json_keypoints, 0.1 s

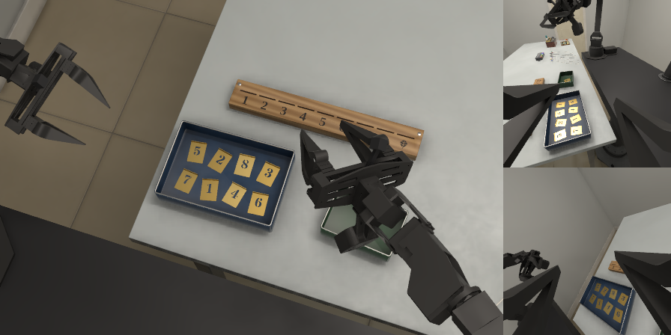R 358 -115 331, 62 73 -27, 62 -67 -40, 66. L 297 236 274, -20 -92 -33, -91 30 -30, 66. Camera -56 -220 1297, 32 18 -93, 33 -94 -7
{"right": {"points": [283.5, -203.1, 364.3, 331.3, -86.0, 348.6, 384.8, -144.0, 314.3]}, "left": {"points": [320.9, 346.1, 313.8, 258.4, 248.5, 260.8, 336.3, 222.6, 286.5]}}

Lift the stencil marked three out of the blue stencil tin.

{"left": {"points": [321.1, 345.8, 313.7, 260.4, 247.6, 260.9, 335.6, 222.8, 285.7]}}
